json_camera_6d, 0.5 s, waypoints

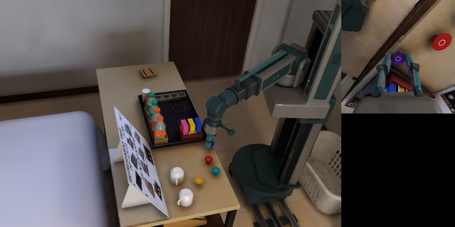R 191 139 1668, -4 75 66, -51 55 -66, 36. Base. Camera 1225, 4 -75 -66
{"arm": {"position": [0.191, 0.139, 1.668], "rotation": [0.857, 0.363, -0.366, -0.514, 0.551, -0.657], "gripper": 0.036}, "base": [0.000, 0.000, 0.000]}

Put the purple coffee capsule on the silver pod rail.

{"arm": {"position": [0.187, 0.062, 1.626], "rotation": [0.857, 0.363, -0.366, -0.514, 0.551, -0.658], "gripper": 0.033}, "base": [0.000, 0.000, 0.000]}
